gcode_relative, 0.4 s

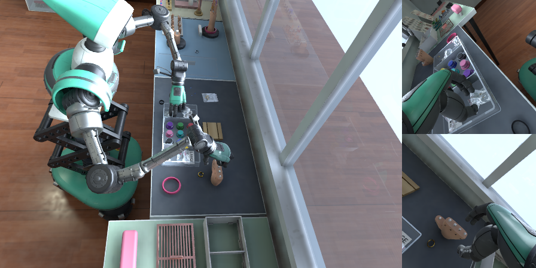R 580 -341 926, 0 1 -100, 97 26 0, 54, tips 15 12 124, 24 81 125, 7 81 125, -10 40 67, -21 39 60. L 404 18 791, 0 0 -100, -5 100 0, 25, tips 15 -27 125, 24 -66 126, 7 -67 125, -10 -40 66, -21 -39 60. Base. Camera 398 -930 1827, 11 62 -78, 99 0 14

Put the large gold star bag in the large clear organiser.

T1 G91 G1 X0.0 Y0.0 Z0.0 A0.0 B0.0 C0.0 S53.6
T2 G91 G1 X2.5 Y2.7 Z19.6 A0.0 B0.0 C-0.5 S24.5
